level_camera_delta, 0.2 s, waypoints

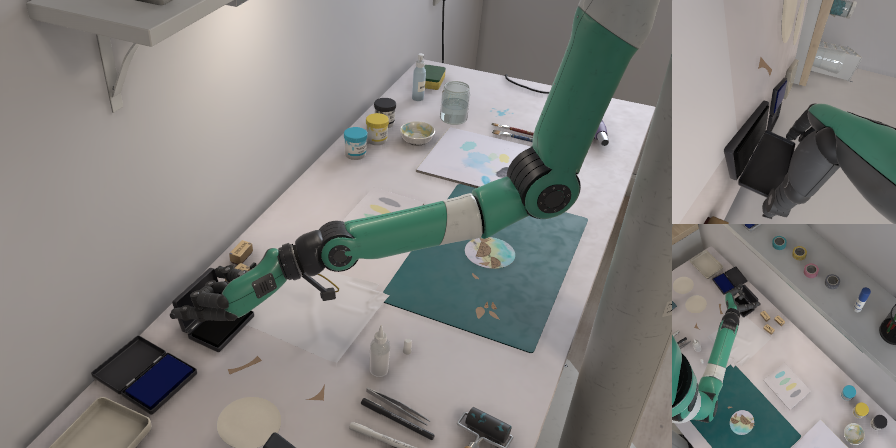R -246 897 987, -83 35 44, -48 -2 -88, 75, tips 21 -8 153, 22 120 155, 8 54 90. Camera 967, 0 60 80, 100 0 0

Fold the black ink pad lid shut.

R512500493500500500498t500501500i500502499m500500500
